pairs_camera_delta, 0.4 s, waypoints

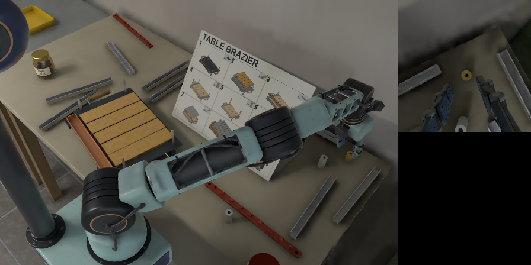R 472 46 1190, 26 51 82, 59 59 -55, 45. Base. Camera 963, 1 -69 -72

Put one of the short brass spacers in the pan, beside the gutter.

position x=+23 y=+21 z=+36 rotation rx=+0.5 ry=+0.6 rz=-0.2 | base forward=+0 left=+0 turn_left=+0.0
